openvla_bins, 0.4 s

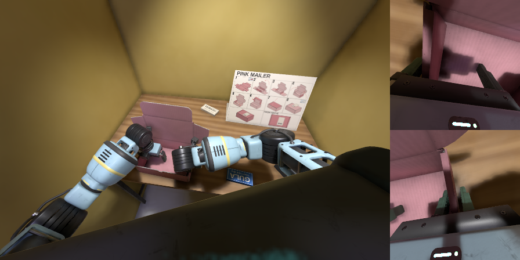R -12 154 635, 14 26 96, 98 9 -17, 25. L -209 138 656, -1 57 82, 98 16 -10, 109. Base. Camera 607, 0 -65 -76

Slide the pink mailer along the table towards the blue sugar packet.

127 120 119 130 122 134 59 128 128 128 128 128 128 255 128 128 128
